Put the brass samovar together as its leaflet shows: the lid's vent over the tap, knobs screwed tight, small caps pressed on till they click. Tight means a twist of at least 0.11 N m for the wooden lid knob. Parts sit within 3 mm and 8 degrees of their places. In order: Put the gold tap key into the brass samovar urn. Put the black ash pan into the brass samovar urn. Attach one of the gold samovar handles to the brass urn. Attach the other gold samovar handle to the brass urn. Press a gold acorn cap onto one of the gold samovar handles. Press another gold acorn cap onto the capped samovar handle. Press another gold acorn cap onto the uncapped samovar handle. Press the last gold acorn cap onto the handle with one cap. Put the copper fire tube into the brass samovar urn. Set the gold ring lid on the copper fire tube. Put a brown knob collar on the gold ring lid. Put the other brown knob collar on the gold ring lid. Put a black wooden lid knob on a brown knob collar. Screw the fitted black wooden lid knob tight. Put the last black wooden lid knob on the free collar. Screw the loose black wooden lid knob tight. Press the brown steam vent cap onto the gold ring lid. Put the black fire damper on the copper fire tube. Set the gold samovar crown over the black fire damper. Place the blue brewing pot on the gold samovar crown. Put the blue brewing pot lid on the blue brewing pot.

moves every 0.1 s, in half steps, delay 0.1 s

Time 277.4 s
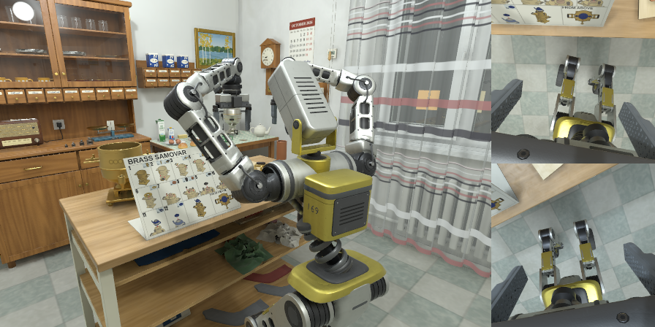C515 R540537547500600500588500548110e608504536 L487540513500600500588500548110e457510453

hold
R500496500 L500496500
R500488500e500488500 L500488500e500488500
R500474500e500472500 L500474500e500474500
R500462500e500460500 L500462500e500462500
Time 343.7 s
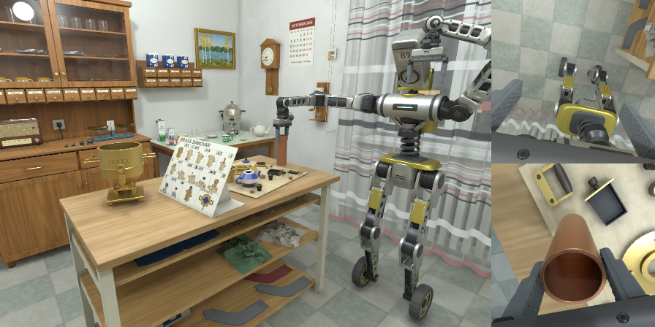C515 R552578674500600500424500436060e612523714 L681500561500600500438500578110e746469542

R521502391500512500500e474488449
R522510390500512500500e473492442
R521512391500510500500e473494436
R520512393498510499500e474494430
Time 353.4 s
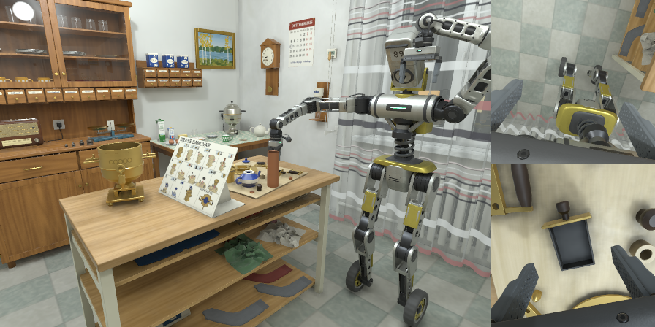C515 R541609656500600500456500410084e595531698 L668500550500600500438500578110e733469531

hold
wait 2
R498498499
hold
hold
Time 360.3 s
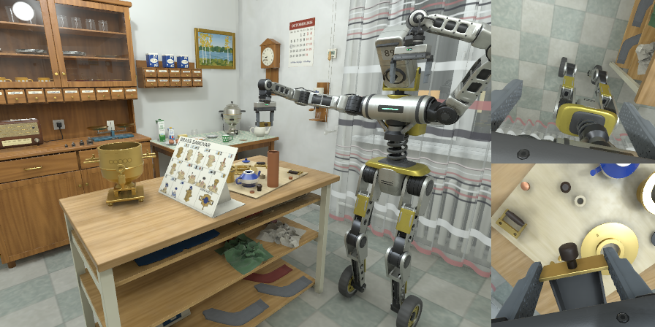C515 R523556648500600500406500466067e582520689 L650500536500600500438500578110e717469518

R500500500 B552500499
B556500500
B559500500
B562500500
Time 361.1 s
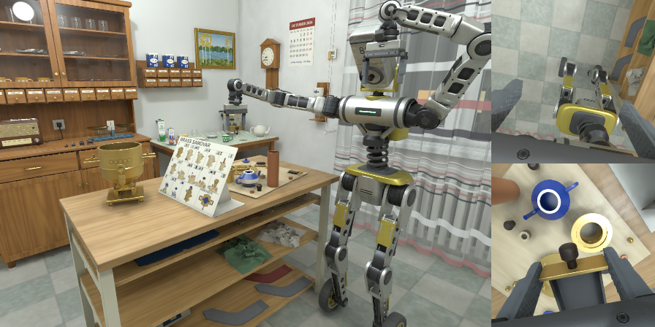C515 R483556617500600500406500466067e544520659 L611500505500600500438500579110e678469487

B573500500
B575500500
B576500500
B576500500
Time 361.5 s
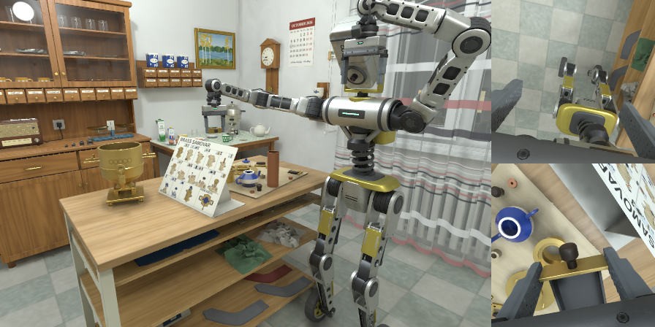C515 R455556595500600500406500466067e513520634 L583500482500600500438500579110e647469463

B576500500
B576500499
B576500499
B575500500
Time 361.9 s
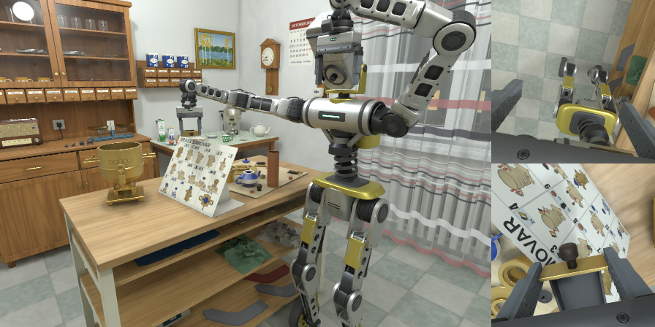C515 R433556578500600500406500466067e494520619 L560500465500600500438500579110e628469448

B574500500
B572500500
B570500500
B568500500
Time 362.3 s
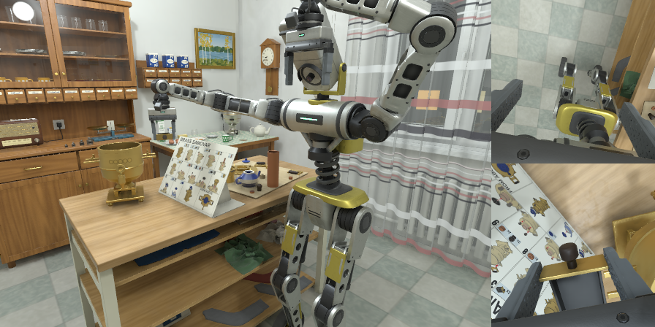C515 R408556559500600500406500466067e469520600 L535500445500600500438500579110e603469428

B566500499
B563500499
B560500500
B556500500
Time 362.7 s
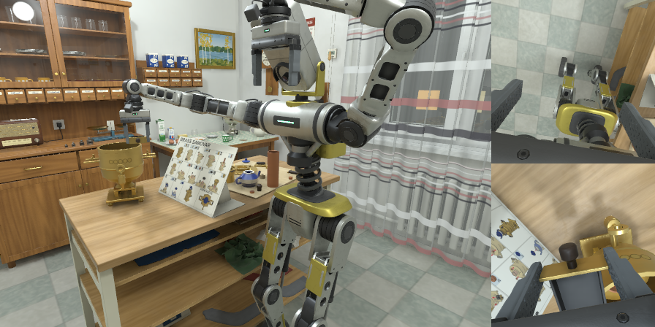C515 R387556542501600500406500466067e447520582 L513500428500600500438500579110e581469411

B552500500
B548500500
B544500500
B540500500
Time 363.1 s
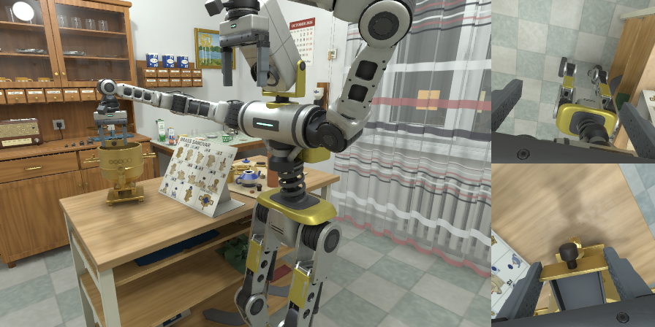C515 R369556528501600500406500466067e429520568 L496500415500600500438500579110e563469397

B536500500
B531500500
B526500500
B520500500
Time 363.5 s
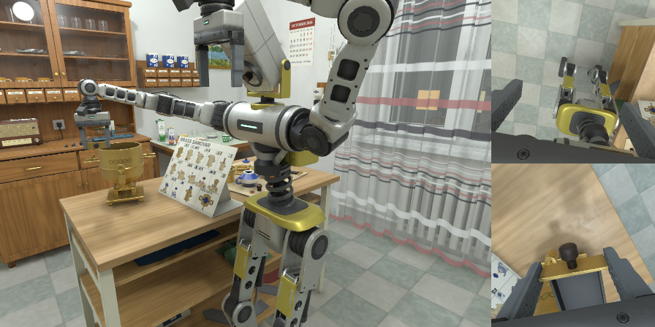C515 R357556518501600500406500466067e415520557 L484500405500600500438500579110e549469385

B515500500
B510500499
B506500499
hold
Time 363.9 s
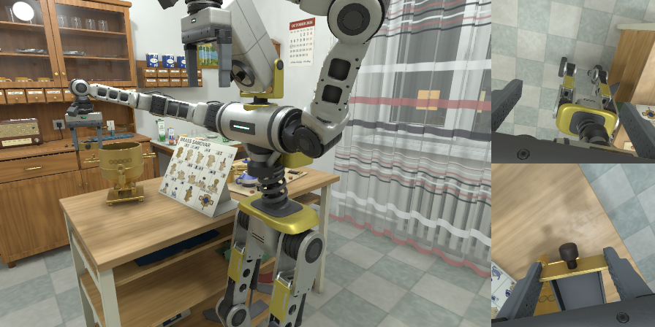C515 R353556516501600500406500467067e411520555 L480500402500600500439500579110e545469383

hold
R502500501
R500514500
R501534498
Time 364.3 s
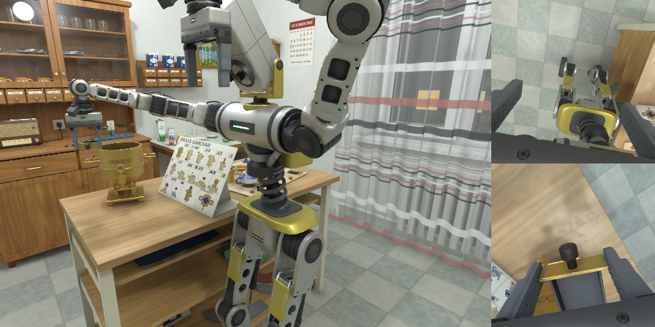C515 R353556516500600500406500467067e411520554 L480500402500600500439500579110e545469382

R501558498
R503576499
R503592499
R501600498
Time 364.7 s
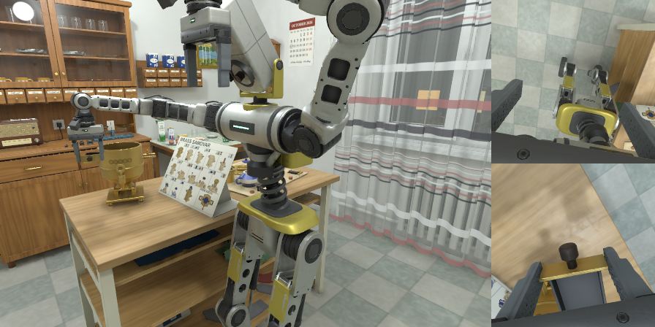C515 R354570515501600500406500466067e412523556 L480500402500600500439500579110e545469382

R501604498
R503604499
R503604499499498502500
R503604499e491516490
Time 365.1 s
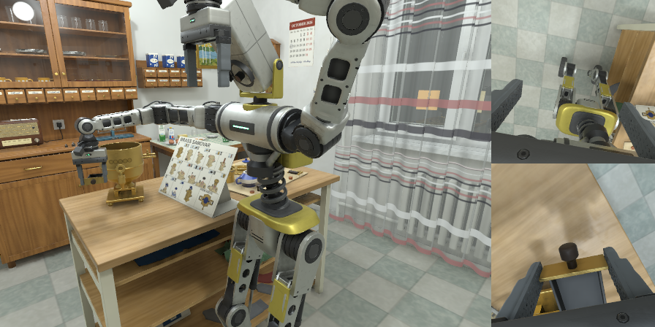C515 R354592515501600500406500466067e412528557 L480500402500600500439500579110e545469382

R503604497e486516481
R502602496
R501594498502500501500
R500580500
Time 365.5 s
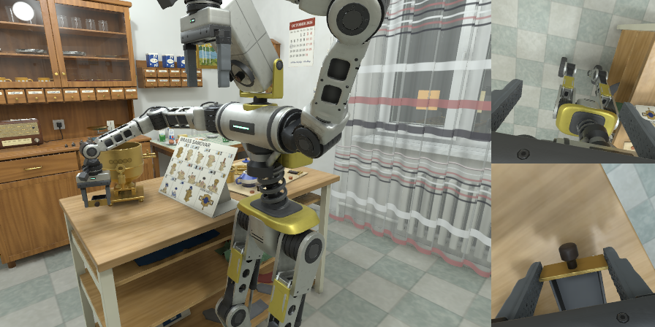C515 R354615514500600500406500466067e410532553 L480500402500600500439500579110e545469382

R501558498
R502540501
R500524500
R500514500
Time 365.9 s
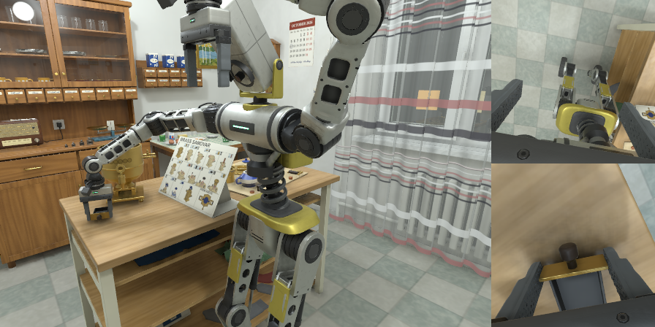C515 R355626514500600500406500466067e408537549 L480500402500600500439500579110e545469382

hold
R500500500
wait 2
R500500500500500500512
hold
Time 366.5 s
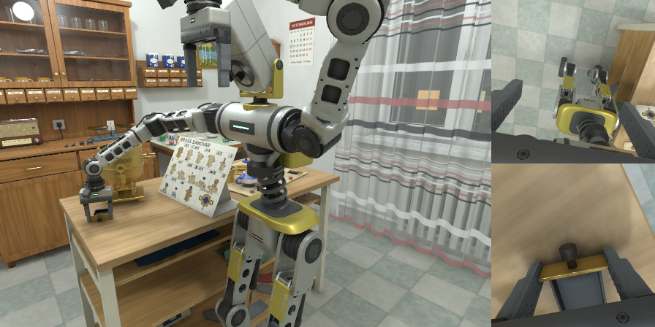C515 R355628514500600500406500466067e408538548 L480500402500600500439500579110e545469382

hold
hold
R500500500504500502500
R499496502513500506500
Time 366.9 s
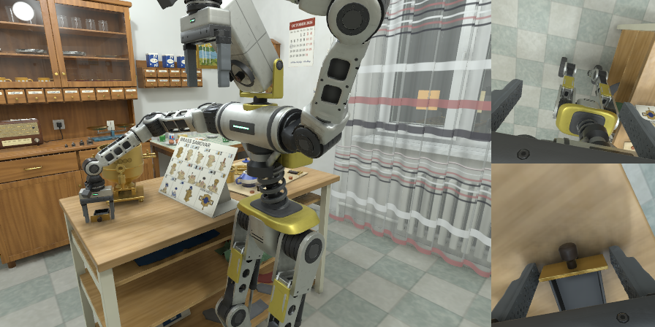C515 R355628514499600501406500466079e408538548 L480500402500600500439500579110e545469382

R499494502521500507500
R499496502526500509500
R501498503528500510500e487492475
R499496502530500511500
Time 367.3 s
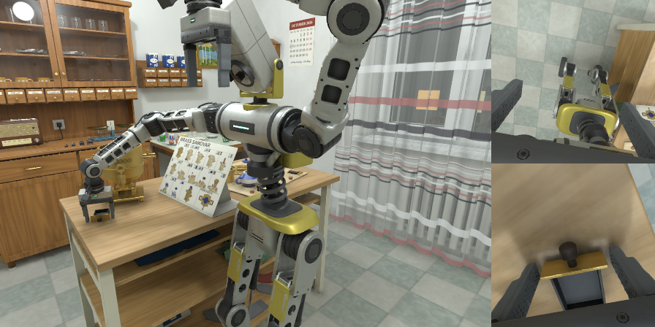C515 R354627515494599516406500466079e407537546 L480500402500600500439500579110e545469382

R498494504532500512500
R499496502534500512500
R499496502536500513500
R499496502537500514500
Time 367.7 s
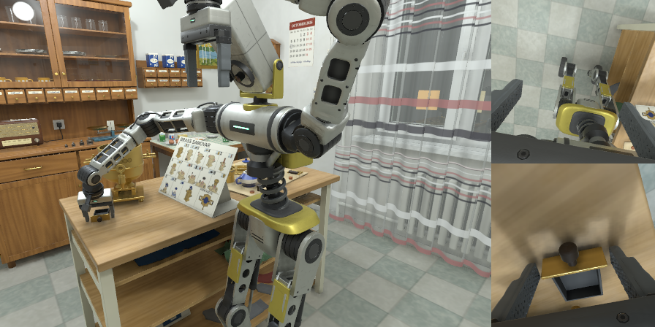C515 R354626515486591539406500466079e404536539 L480500402500600500439500579110e545469382

R499496502537500514500
R500498500536500513500
R499498502536500513500
R499498502536500513500
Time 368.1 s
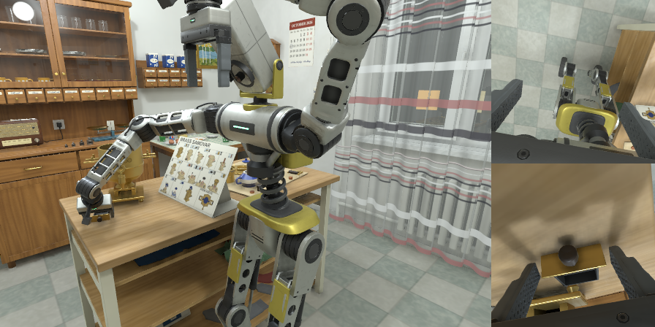C515 R354625516477576561406500466079e401539529 L480500402500600500439500579110e545469382

R499496502534500512500
R499498502534500512500
R499498502532500512500
R500498500530500511500
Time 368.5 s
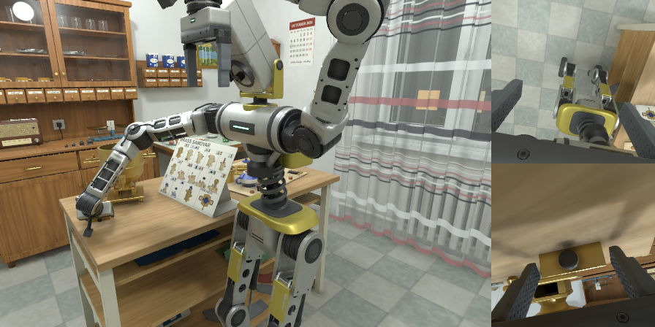C515 R354625516471555578406500465079e401544517 L480500402500600500439500579110e545469382

R500498500526500509500
R500498500523500508500
R501498503517500507500
hold
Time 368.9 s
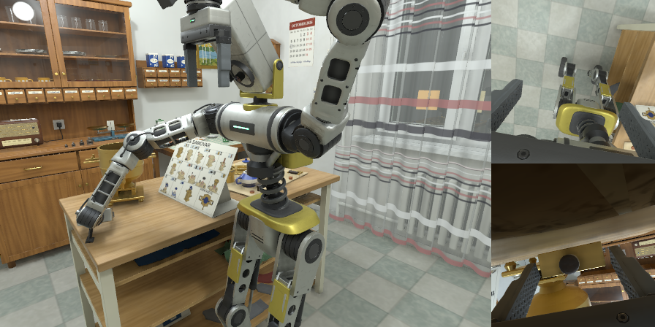C515 R354624516468538587406500466079e403551508 L480500402500600500439500579110e545469382

R500500500502500501500
hold
R500500500500500500460
R500500500500500500460
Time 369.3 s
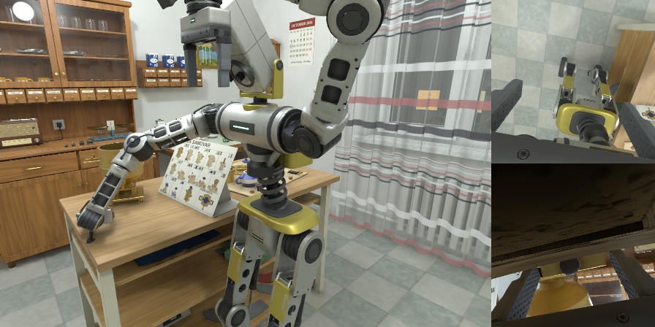C515 R354624516468536588406500466079e403552507 L480500402500600500439500579110e545469382

R500500500500500500460
R500500500500500500490
R500500500500500500490
R500500500500500500490
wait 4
R500484500
R501468503
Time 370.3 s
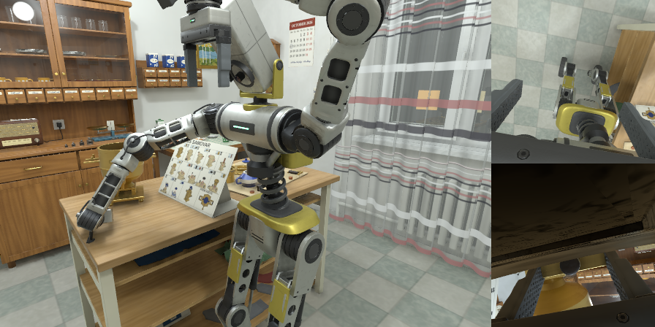C515 R354624516468536588406500466067e403551507 L480500402500600500439500579110e545469382

R514454517
R531454535
R548472556
R561492570
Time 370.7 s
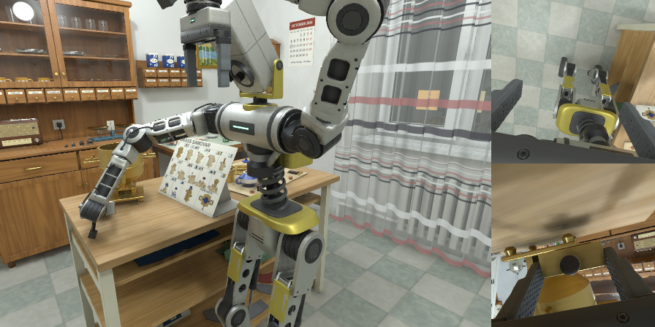C515 R357616520467536587406500465067e401545515 L480500402500600500439500579110e545469382

R559502569500500500500
R547502562
R525502552
R504500545
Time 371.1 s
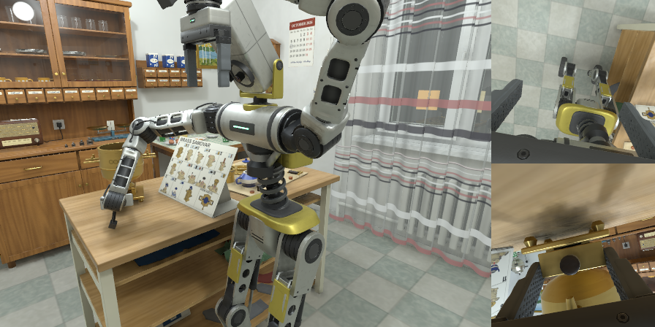C515 R369616535467537587406499465067e402540533 L480500402500600500439500579110e545469382

R493500536
R491500531e510504528
R494500519e508508521
hold
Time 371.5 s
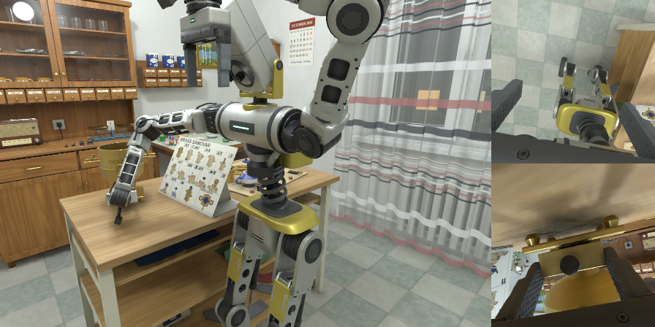C515 R368616542467537587406500465067e403540537 L480500402500600500439500579110e545469382

hold
hold
hold
R499498502
R498498506502498501500
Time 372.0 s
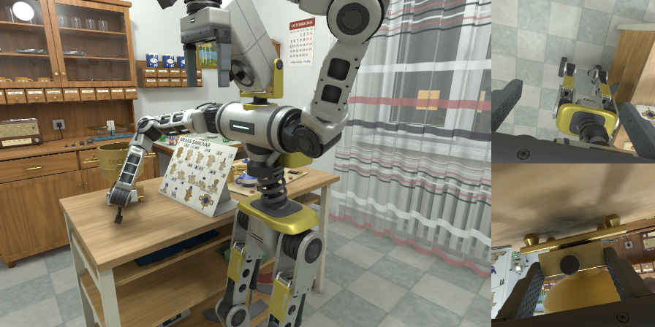C515 R368616543468537587406500465067e404541538 L480500402500600500439500579110e545469382

R497500507
R496500509
R496498509
R496498509
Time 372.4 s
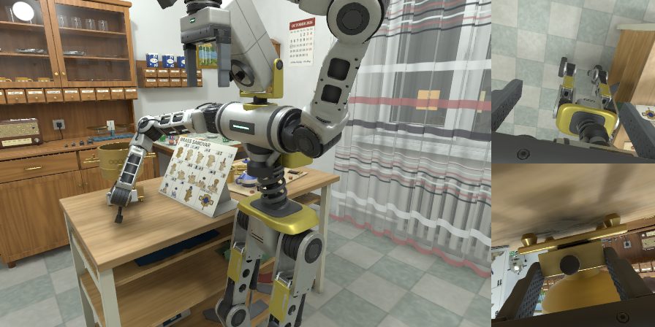C515 R367616544467536587407500464067e404541539 L480500402500600500439500579110e545469382

R497500507
R497500507
R499500508
R499498508
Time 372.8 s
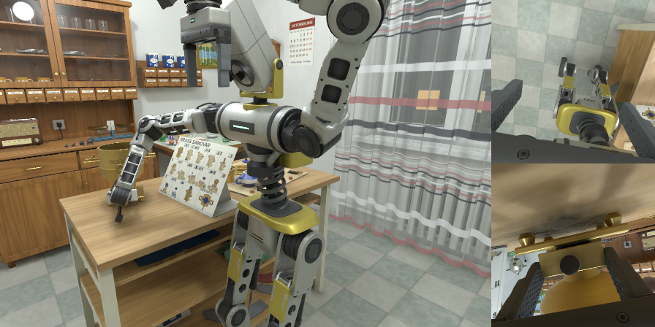C515 R367616546467536587407500464067e404540540 L480500402500600500439500579110e545469382

hold
hold
hold
R500500500
R502500494
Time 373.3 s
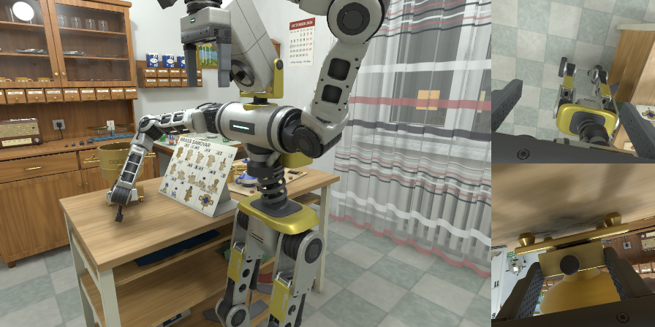C515 R367616546466537587407500464067e405540540 L480500402500600500439500579110e545469382

R503500493
hold
R501498498
hold
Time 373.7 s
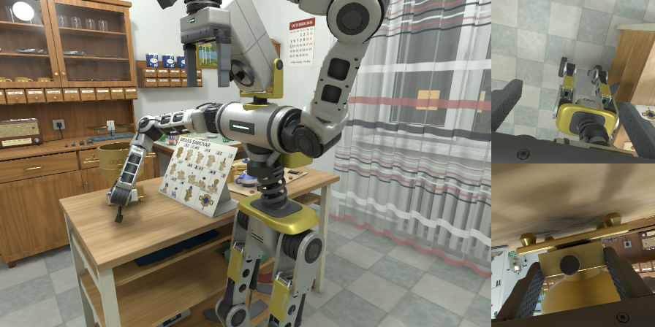C515 R367616545467536587407500464067e404541539 L480500402500600500439500579110e545469382

hold
hold
hold
R500498500
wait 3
R499500502
R498502504
R499502506
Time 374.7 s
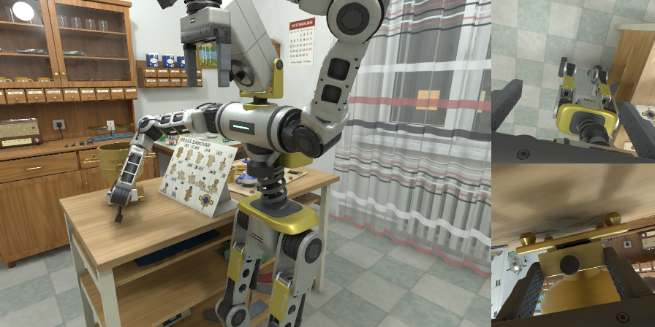C515 R367616545467536587407500464067e404541540 L480500402500600500439500579110e545469382

R499500508
R497498507
R498498506
R498498504
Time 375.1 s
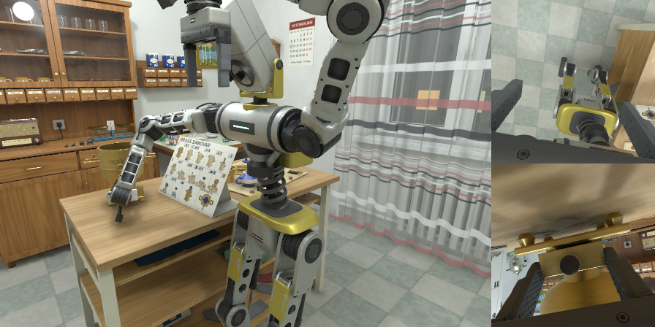C515 R367616547467536587407500464067e405541540 L480500402500600500439500579110e545469382

hold
R500500500
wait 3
R497498507
R494498515
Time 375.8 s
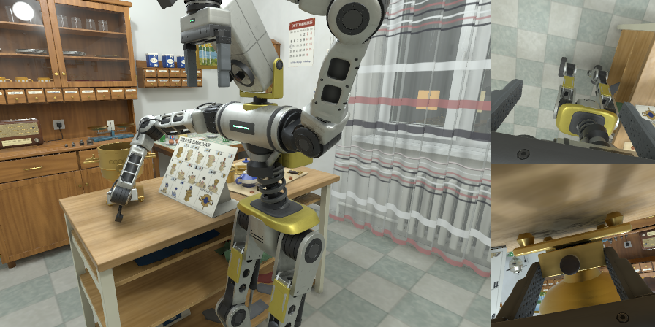C515 R366616547467536587407500464067e405541541 L480500402500600500439500579110e545469382

R494498519
R495500517e509504519
R494500515500500500500
R496500514
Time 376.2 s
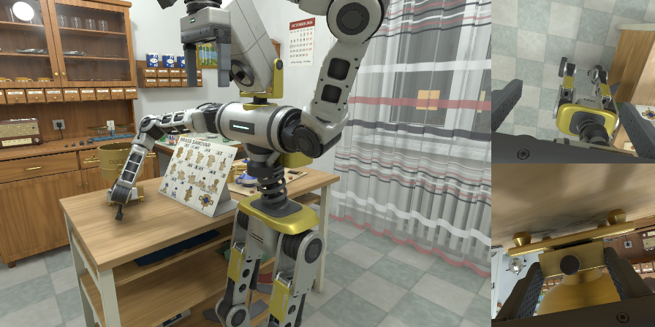C515 R365616550467536587407499464067e406541543 L480500402500600500439500579110e545469382

R497500507
R498502504
R499504502
R500504500
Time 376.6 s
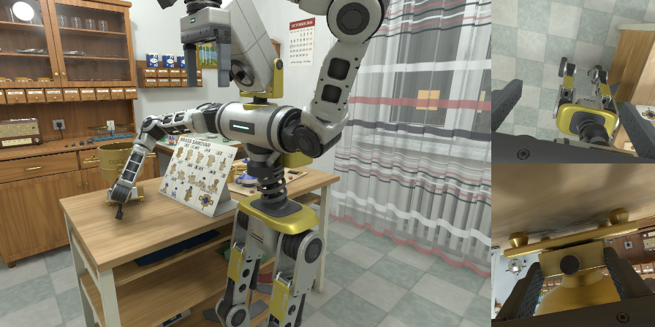C515 R364616552467536587407500464067e406541544 L480500402500600500439500579110e545469382

hold
hold
R500502500498500499512
hold
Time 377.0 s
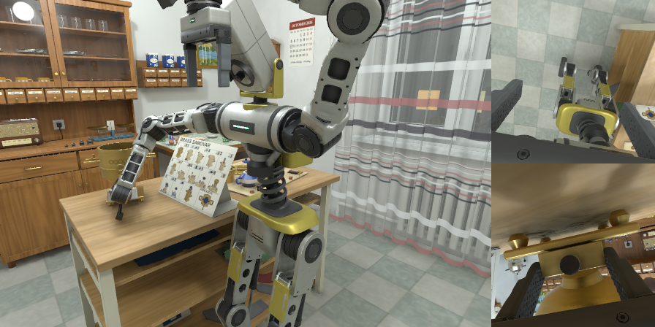C515 R364617552467536587407500464067e406541544 L480500402500600500439500579110e545469382

hold
hold
R502500494502500501500
R506500487506500502500
R510500478511502505500
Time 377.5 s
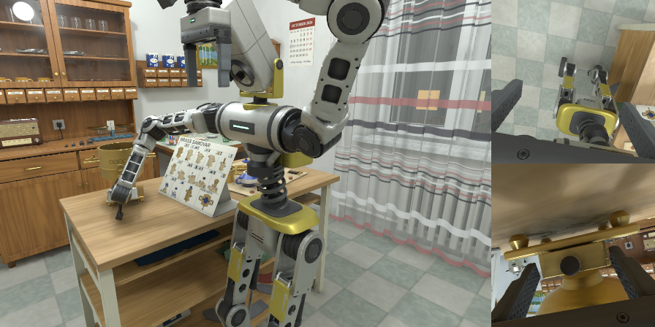C515 R365617552467536587407500464079e406541544 L480500402500600500439500579110e545469382

R511500470515502506500
R512500466515500505500
R512500466514500504500
R511498474511500505500
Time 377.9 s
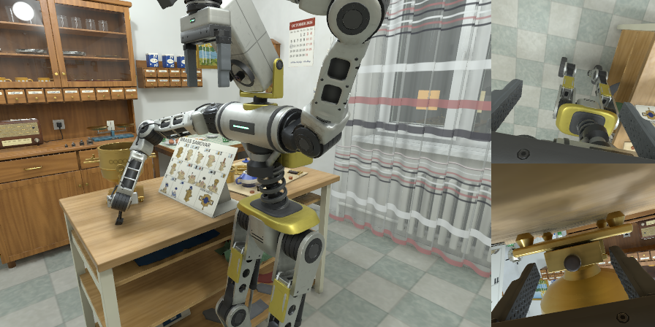C515 R367617546466527590406500465079e405545537 L480500402500600500439500579110e545469382

R507498483507500503500
R503500493
hold
hold
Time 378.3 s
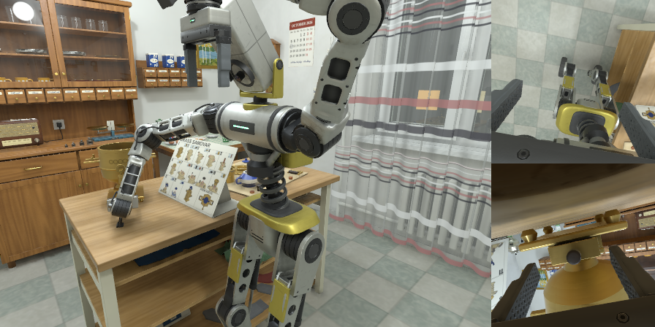C515 R368617542466521592406500465079e404548532 L480500402500600500439500579110e545469382

R500500500500500500460
R500500500500500500460
R500500500500500500460
R500500500500500500461
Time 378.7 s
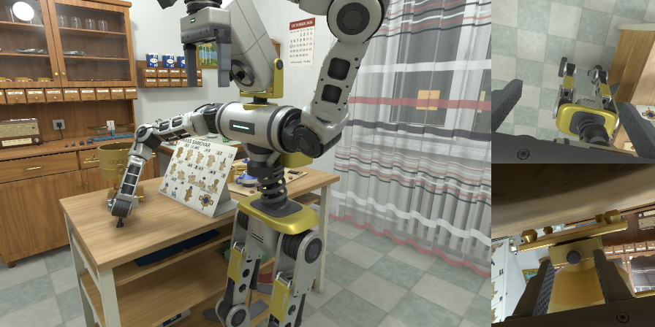C515 R368617542466521592406500465039e404548532 L480500402500600500439500579110e545469382

hold
hold
R499500502
R498500506
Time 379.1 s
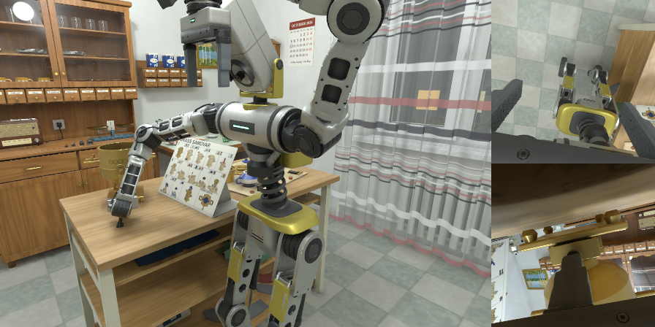C515 R368617542466521592406500465000e404548532 L480500402500600500439500579110e545469382

R494500513
R493500517
R493500521
R491500525
